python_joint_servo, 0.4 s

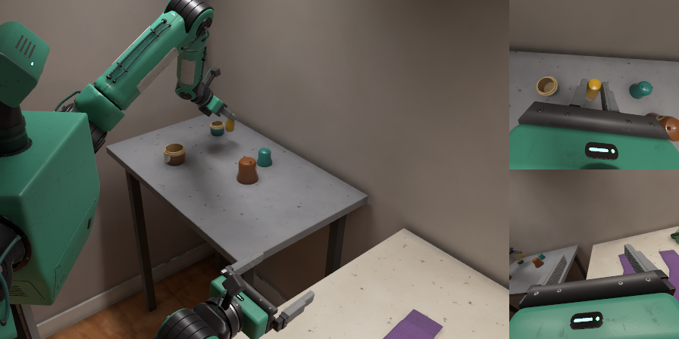R joints 23 34 -11 129 -116 49 0, 571 -146 1082, 66 75 -7, 74 -66 -11, 110. L joints 134 29 117 108 122 47 -128, 385 783 947, 58 42 -69, 57 -82 -2, 26. Torso joints 586. Base. Camera 558 -804 1709, -5 85 -52, 100 6 1
right.servo_j([0.398, 0.596, -0.185, 2.255, -2.025, 0.857, -0.005])
right.gripper.move(0.110)
left.servo_j([2.340, 0.514, 2.038, 1.884, 2.121, 0.827, -2.232])
left.gripper.move(0.026)
torso.move(0.586)
base.move(0.000, 0.000, 0.000)

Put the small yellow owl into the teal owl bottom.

right.servo_j([0.398, 0.596, -0.185, 2.254, -2.024, 0.856, -0.005])
left.servo_j([2.335, 0.633, 2.017, 1.868, 2.268, 0.978, -2.380])
left.gripper.move(0.000)
